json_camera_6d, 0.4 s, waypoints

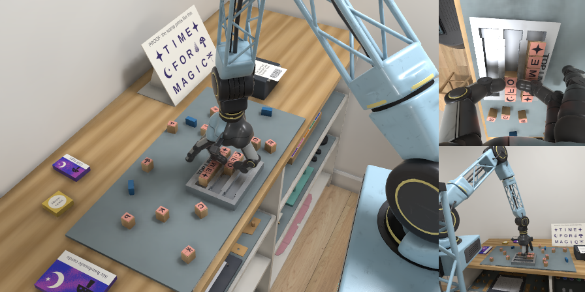R 27 50 1346, -1 71 70, -88 -34 34, 18, tips 0 -24 158, 30 106 170, 0 18 160, -30 106 171. Base. Camera 996, 0 -74 -67
{"arm": {"position": [0.027, 0.050, 1.346], "rotation": [-0.481, 0.614, -0.626, -0.877, -0.342, 0.337], "gripper": 0.018, "thumb": [0.000, -0.024, 0.158], "index": [0.030, 0.106, 0.170], "middle": [0.000, 0.018, 0.160], "ring": [-0.030, 0.106, 0.171]}, "base": [0.000, 0.000, 0.000]}

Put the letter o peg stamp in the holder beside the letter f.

{"arm": {"position": [0.029, 0.045, 1.344], "rotation": [-0.484, 0.613, -0.624, -0.875, -0.345, 0.340], "gripper": 0.021, "thumb": [0.000, -0.025, 0.158], "index": [0.030, 0.106, 0.171], "middle": [0.000, 0.019, 0.160], "ring": [-0.030, 0.106, 0.171]}, "base": [0.000, 0.000, 0.000]}
